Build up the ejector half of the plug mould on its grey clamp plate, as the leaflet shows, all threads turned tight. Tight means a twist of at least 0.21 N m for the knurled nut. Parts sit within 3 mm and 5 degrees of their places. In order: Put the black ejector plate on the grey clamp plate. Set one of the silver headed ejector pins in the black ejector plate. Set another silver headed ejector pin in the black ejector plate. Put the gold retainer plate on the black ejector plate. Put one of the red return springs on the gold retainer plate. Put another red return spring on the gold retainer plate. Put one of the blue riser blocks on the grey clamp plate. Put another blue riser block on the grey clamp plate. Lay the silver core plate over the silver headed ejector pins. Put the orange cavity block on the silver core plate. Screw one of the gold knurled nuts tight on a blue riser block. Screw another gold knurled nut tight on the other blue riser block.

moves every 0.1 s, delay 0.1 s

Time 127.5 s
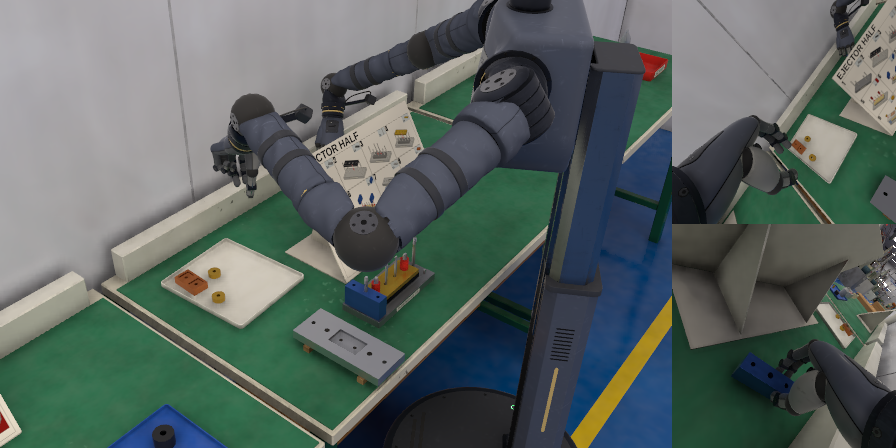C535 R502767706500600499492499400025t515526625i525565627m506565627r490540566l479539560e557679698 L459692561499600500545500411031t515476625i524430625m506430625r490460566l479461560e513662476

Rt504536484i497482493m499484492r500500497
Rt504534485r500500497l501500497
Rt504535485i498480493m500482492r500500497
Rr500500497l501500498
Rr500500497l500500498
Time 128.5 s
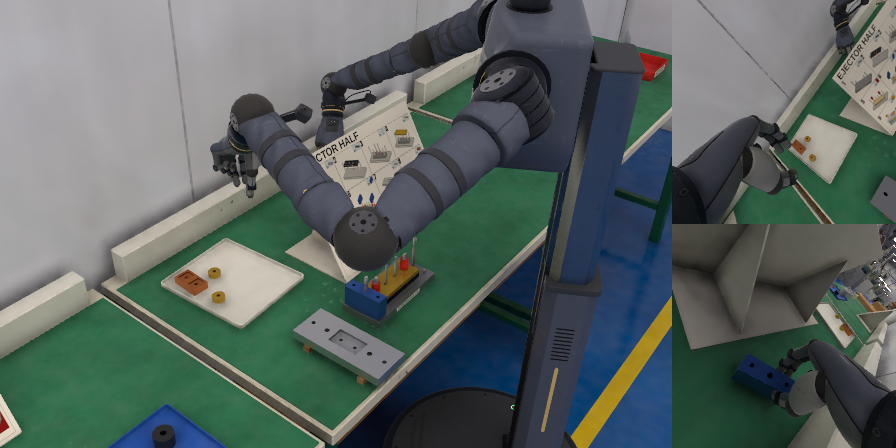C535 R502766706500600499492499400022t515528624i525565625m508565625r491541558l479540553e559678699 L459692561500600500545500411031t515476625i524430625m506430625r490460566l479461560e513662476

R501474500e513484515
R501479500
R500487499500500500500t505535484r500502499l500501499
hold
hold
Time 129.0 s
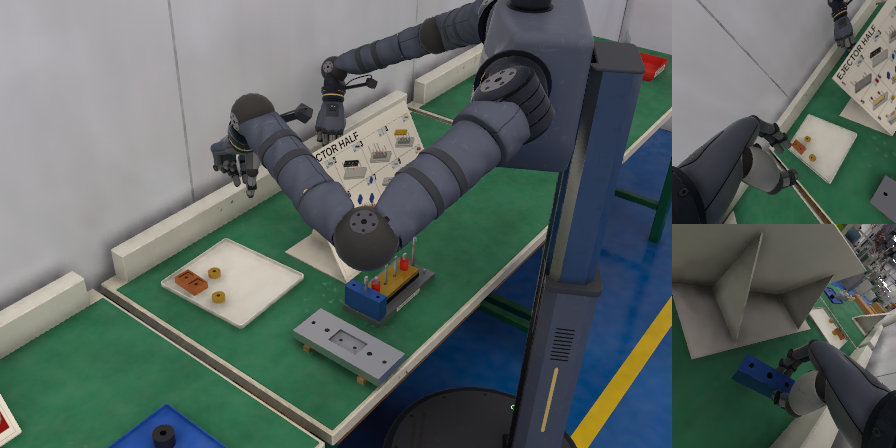C535 R502755706499600499493499400022t515528624i525565625m508565625r490542556l478541552e565672706 L459692561499600500545500411031t515476625i524430625m506430625r490460566l479461560e513662476

R500499500500500499500
hold
hold
R506494505
R511488511
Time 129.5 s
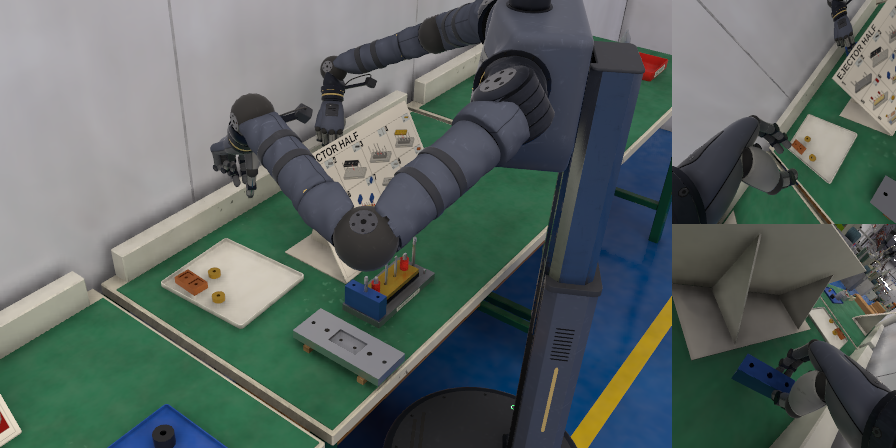C535 R502755706500600499493499400022t515528624i525565625m508565625r490543556l478541551e565672706 L459692561499600500545500411031t515476625i524430625m506430625r490460566l479461560e513662476

R518482518
R524477521
R527474525t506535484
R527473526
R525474524
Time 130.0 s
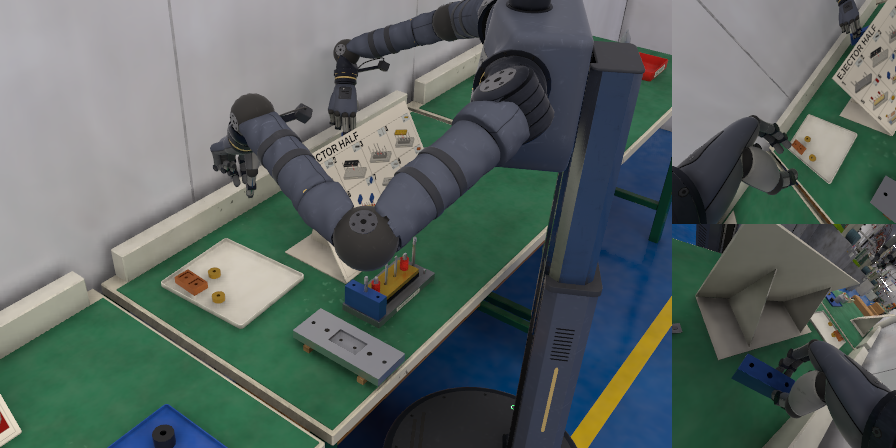C535 R513746716500600499493499400022t515528624i525565625m508565625r490543556l478541551e575665712 L459692561499600500545500411031t515476625i524430625m506430625r490460566l479461560e513662476

R523477521
R518483517
R512488512
R506494505
R502498501
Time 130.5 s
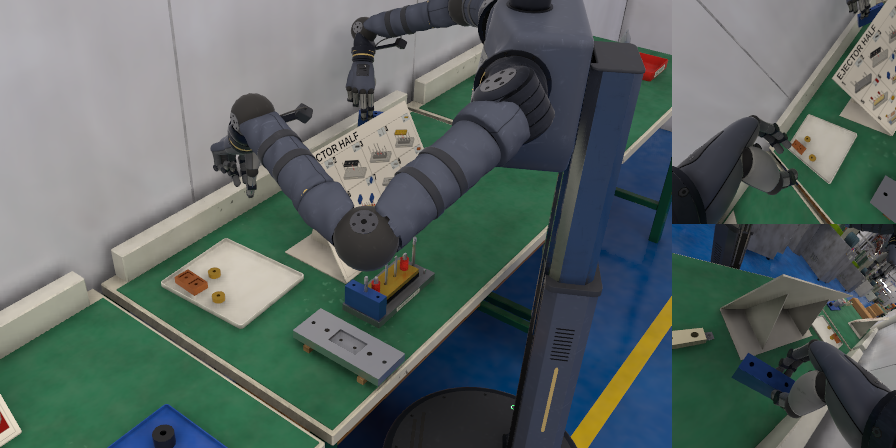C535 R523735727500600499493499400022t516528624i525565625m508565625r490543556l478541551e583658716 L459692561499600500545500411031t515476625i524430625m506430625r490460566l479461560e513662475

hold
hold
hold
hold
B496500500
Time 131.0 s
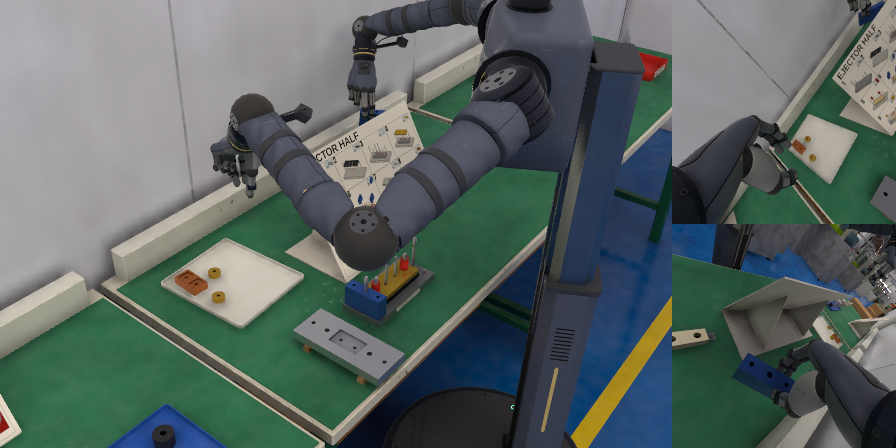C535 R524735727500600499493499400022t516528624i525565625m508565625r490543556l478541551e584658716 L459692561499600500545500411031t515476625i524430625m506430625r490460566l479461560e513662475

B484500500
B468500500
B456500500
R508495498501499501500 B450500500
B452500500
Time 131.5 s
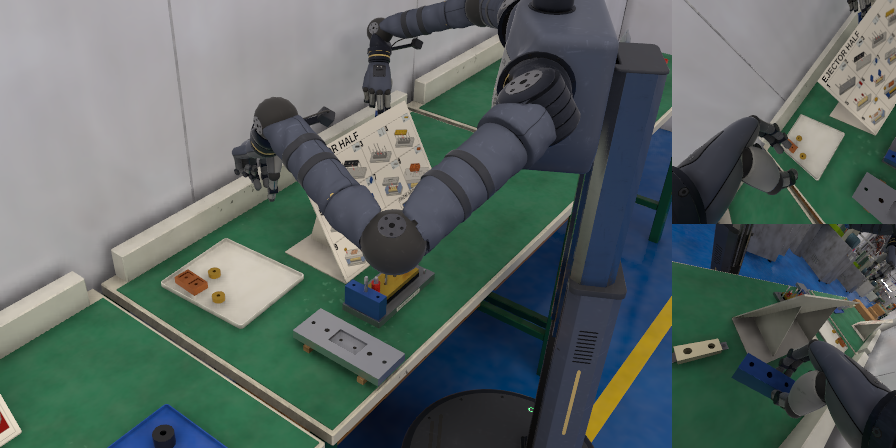C535 R538736725500600499493499400022t516528624i525565625m508565625r490543556l478541551e596658714 L473692559500600500545500411031t515476625i524430625m506430625r490460566l479461560e525662473

B460500500
B474500500
hold
hold
hold
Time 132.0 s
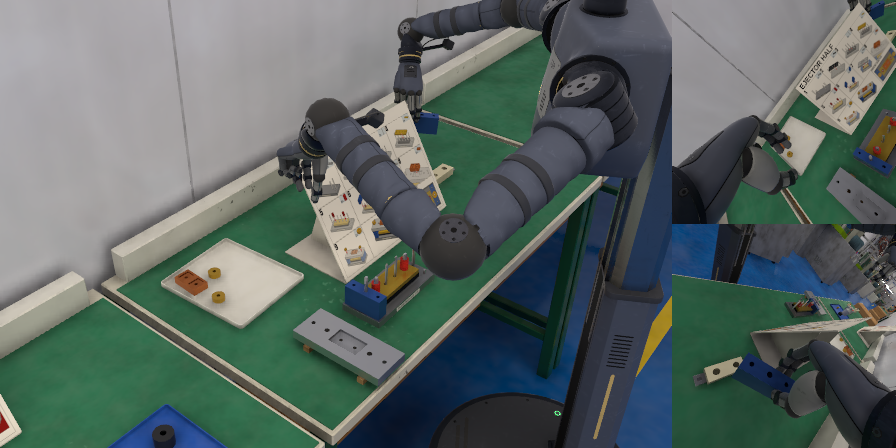C535 R554735722499600500493500400022t516528624i525565625m508565625r490543556l478541551e613658711 L489691556499600500545501411031t515476625i524430625m506430625r490460566l479461560e542662470

hold
hold
hold
hold
hold
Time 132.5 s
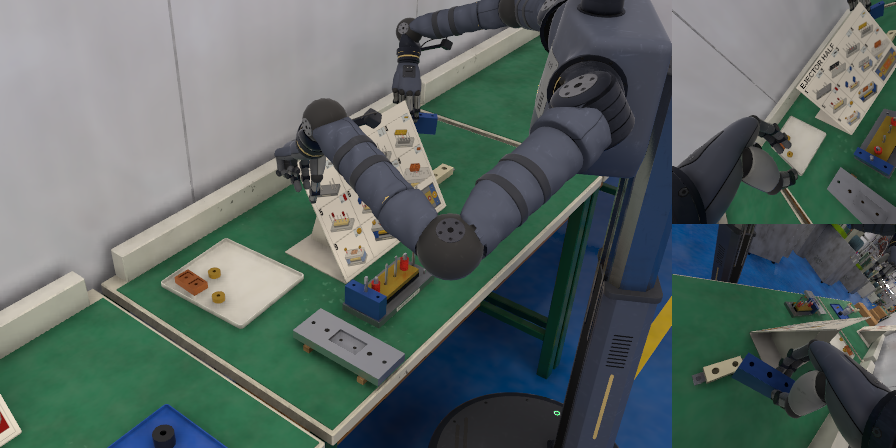C535 R553735722500600500494500400022t516528624i525565625m508565625r490543556l478541551e613658711 L489691556499600500545500411031t515476625i524430625m506430625r490460566l479461560e542662470

hold
hold
R502487498
R503475496500501500500
R507466487500503500500
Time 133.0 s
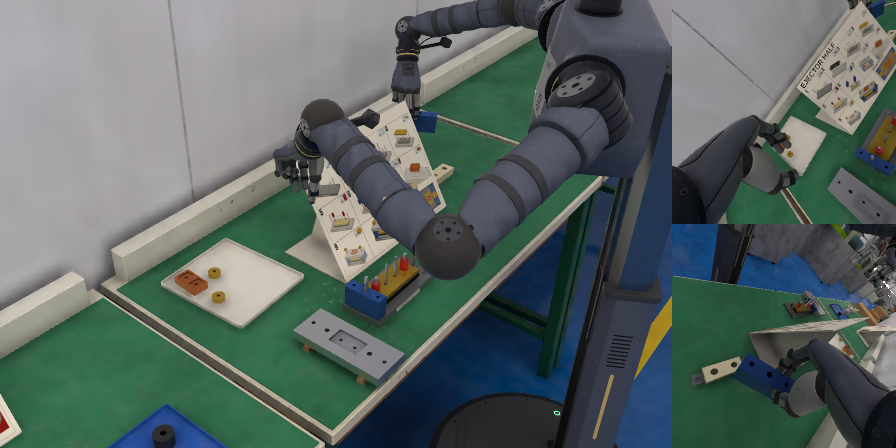C535 R553732721500600500493500400022t516528624i525565625m508565625r490543556l478541551e614657711 L488692556500600500545500411031t515476625i524430625m506430625r490460566l479461560e542662470

R511464475500505500500
R517474463500506500500
R521488454499506500500
R523499449499507499500
R522504449499508499500
